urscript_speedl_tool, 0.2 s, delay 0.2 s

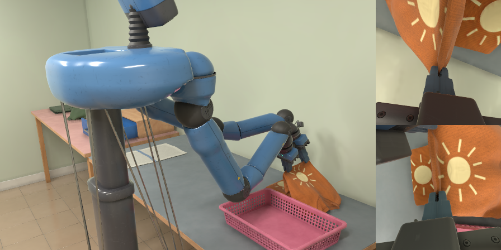R 388 606 1489, 23 87 43, 66 18 -73, 4. L 486 604 1576, 43 90 9, -59 21 78, 4. Base. Camera 759, -2 25 97, 100 6 0

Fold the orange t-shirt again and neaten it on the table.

speedl(in_tool([-0.019, -0.044, 0.047, 0.03, -0.12, -0.02]), a=5) # right
rq_move(239) # right
speedl(in_tool([0.010, 0.061, 0.026, -0.02, 0.11, -0.01]), a=5) # left
rq_move(239) # left
set_base([0.000, 0.000, 0.00])
